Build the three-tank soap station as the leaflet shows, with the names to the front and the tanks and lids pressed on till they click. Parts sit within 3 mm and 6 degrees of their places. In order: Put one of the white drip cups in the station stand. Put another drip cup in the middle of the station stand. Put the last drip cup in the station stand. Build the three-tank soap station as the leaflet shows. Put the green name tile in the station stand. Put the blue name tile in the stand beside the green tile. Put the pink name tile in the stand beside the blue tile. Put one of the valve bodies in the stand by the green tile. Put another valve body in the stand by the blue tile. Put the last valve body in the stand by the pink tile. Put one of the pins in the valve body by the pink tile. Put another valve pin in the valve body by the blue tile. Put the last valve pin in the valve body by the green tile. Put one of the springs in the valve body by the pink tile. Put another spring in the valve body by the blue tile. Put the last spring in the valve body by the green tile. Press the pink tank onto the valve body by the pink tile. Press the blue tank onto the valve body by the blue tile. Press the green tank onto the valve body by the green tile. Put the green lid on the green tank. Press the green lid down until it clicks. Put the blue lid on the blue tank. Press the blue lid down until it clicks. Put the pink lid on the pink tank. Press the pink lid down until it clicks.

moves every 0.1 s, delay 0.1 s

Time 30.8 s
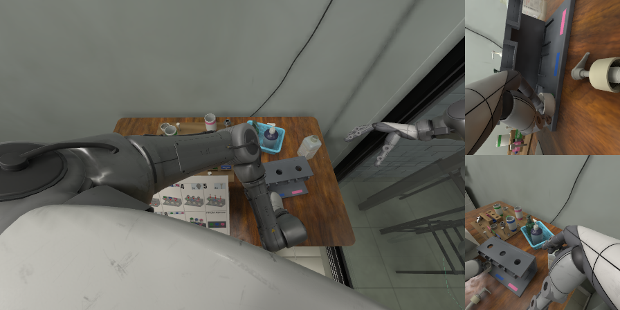C558 R613635339452582468458510590103t509490633i525612635m506613635r489613631e641584246 L530700313443579523468504405000t518456634i518440635m507451568r489454560e502601320 E522558

Lt500503499i500497499
Lt498510500i499492500m500502503r500502504
Lt498511501i498490500m500501504r500503507
Lt499508501i499494501m500501508r500502508
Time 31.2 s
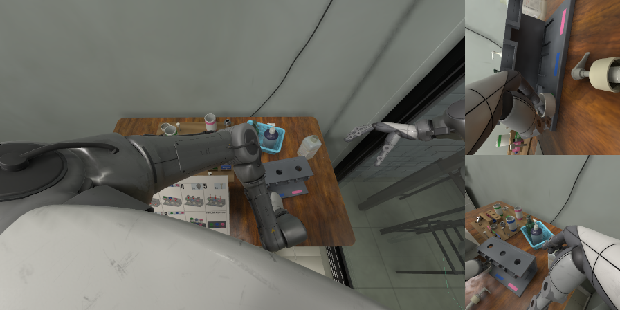C558 R613635339452582468458510590103t509490633i525612635m506613635r489613631e641584246 L530700313443579523468504405002t517462633i517434635m507452570r489455562e502601320 E522558

Li500499501m500500505r500501506
Li500502500r500500504e497503500
Lm500500502e494506500
Lm500500502r500500502e493507500
